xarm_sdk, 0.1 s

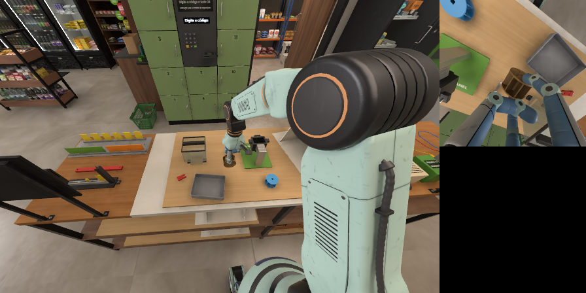R 473 117 1019, 1 -1 -100, -1 100 -1, 42, tips 0 28 103, 26 14 153, -26 14 153. Base. Head -4 48. Camera 49 205 1559, 67 -4 -74, -7 -100 0
arm.set_servo_cartesian([472.8, 116.6, 1019.5, -179.4, 0.3, -179.4])
arm.set_gripper_position(254)
arm.move_thumb(0.0, 28.4, 103.0)
arm.move_index(25.8, 13.8, 152.7)
arm.move_middle(-26.5, 14.4, 152.6)
base.move(0.0, 0.0, 0.0)
head.move(-3.8, 47.7)

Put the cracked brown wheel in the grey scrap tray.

arm.set_servo_cartesian([441.8, 162.9, 1000.5, -179.9, 0.3, -179.4])
arm.set_gripper_position(166)
arm.move_thumb(0.0, 28.4, 102.9)
arm.move_index(19.2, 12.6, 151.4)
arm.move_middle(-19.7, 13.5, 151.4)
base.move(0.0, 0.1, 0.0)
